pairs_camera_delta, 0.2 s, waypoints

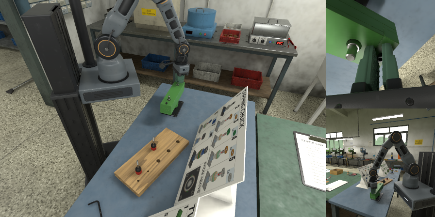R 91 -158 1037, -1 78 63, -33 -60 73, 9. Base. Camera 645, 1 -78 -63

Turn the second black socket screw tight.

position x=+0 y=+0 z=+0 grip=+15 | base forward=+0 left=+0 turn_left=+0.0
